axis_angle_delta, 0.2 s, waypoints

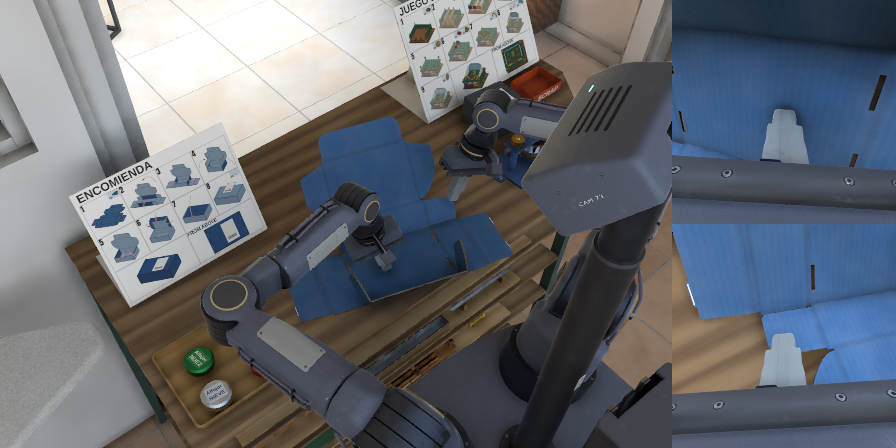R 469 -292 71, 7 27 -96, 28 92 28, 0. L 442 -81 16, -8 -27 -96, 27 92 -28, 0. Base. Camera -222 480 1150, 55 -36 -76, -59 -81 -3

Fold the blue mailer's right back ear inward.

right position: 3.3 -0.7 -1.2; rotation: -0.67 -0.69 -0.27 0.4
left position: 0.0 0.1 -0.4; rotation: 0.78 0.53 -0.34 0.2
base: 0.0 0.0 0.0
